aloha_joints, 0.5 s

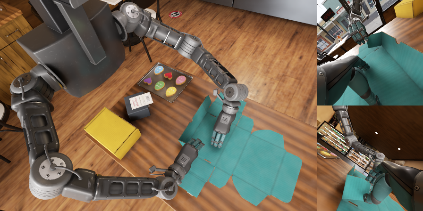R joints 87 28 -125 74 25 46 52, 547 10 72, 0 63 -77, 0 77 63, 39, tips 15 20 124, 21 74 125, 4 74 125, -12 75 122. L joints 46 33 -48 76 82 -70 -58, 588 161 17, 2 0 -100, -17 99 0, 96, tips 15 12 123, 21 -106 124, 4 -107 125, -13 -107 122. Torso joints 324. Base. Camera 698 -240 839, -45 36 -82, 77 63 -14
[0.794, 0.579, -0.833, 1.325, 1.428, -1.221, -1.004, 1.00, 0.015, 0.012, 0.123, 0.021, -0.106, 0.124, 0.004, -0.107, 0.125, -0.013, -0.107, 0.122, 1.511, 0.484, -2.187, 1.300, 0.440, 0.799, 0.912, 0.41, 0.015, 0.020, 0.124, 0.021, 0.074, 0.125, 0.004, 0.074, 0.125, -0.012, 0.075, 0.122, 0.324, 0.000, 0.000, 0.000]

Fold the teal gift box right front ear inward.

[0.800, 0.562, -0.868, 1.308, 1.388, -1.229, -0.977, 1.00, 0.016, 0.013, 0.123, 0.021, -0.106, 0.124, 0.002, -0.112, 0.125, -0.013, -0.107, 0.122, 1.640, 0.445, -2.277, 1.240, 0.442, 0.560, 1.128, 0.41, 0.015, 0.019, 0.124, 0.021, 0.074, 0.125, 0.004, 0.074, 0.125, -0.012, 0.074, 0.122, 0.325, 0.000, 0.000, 0.001]
